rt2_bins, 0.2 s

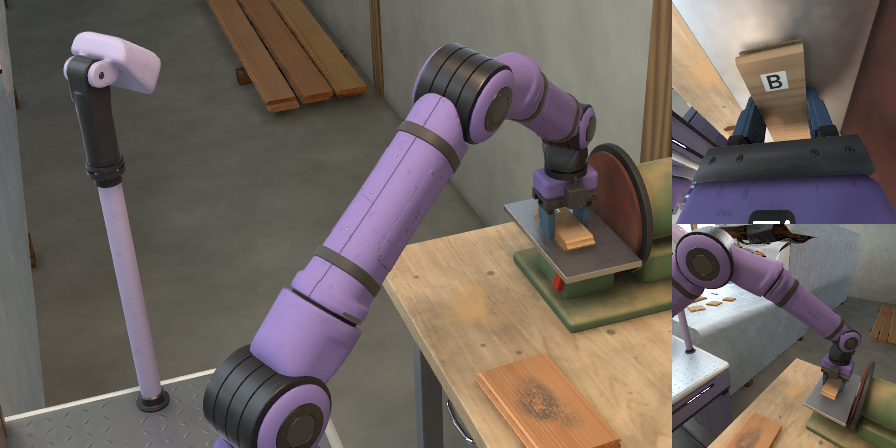R 832 332 140, 1 0 -100, 100 0 1, 49. Camera 80 -1132 1162, 20 83 -52, 96 -28 -7

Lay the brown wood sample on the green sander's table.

0 128 128 126 128 128 128 153
